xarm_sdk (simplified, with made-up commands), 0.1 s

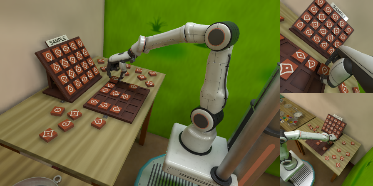R 616 -200 53, 8 -6 -100, 100 0 8, 25, tips 21 35 176, 21 99 178, 9 63 89, -14 61 79, -31 59 72. Base. Camera 229 711 602, 19 -82 -55, -94 -31 14
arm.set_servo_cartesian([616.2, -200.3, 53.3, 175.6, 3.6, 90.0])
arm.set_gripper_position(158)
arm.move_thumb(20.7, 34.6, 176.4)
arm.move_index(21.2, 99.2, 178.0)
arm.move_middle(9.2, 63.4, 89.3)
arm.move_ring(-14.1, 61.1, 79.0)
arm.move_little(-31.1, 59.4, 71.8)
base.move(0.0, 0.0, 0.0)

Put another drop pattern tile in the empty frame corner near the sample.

arm.set_servo_cartesian([616.3, -200.6, 51.2, 175.6, 3.5, 89.9])
arm.set_gripper_position(64)
arm.move_thumb(22.1, 47.5, 174.0)
arm.move_index(23.3, 87.0, 175.4)
arm.move_middle(9.2, 63.5, 89.3)
arm.move_ring(-14.4, 61.6, 78.7)
arm.move_little(-30.5, 59.3, 71.8)
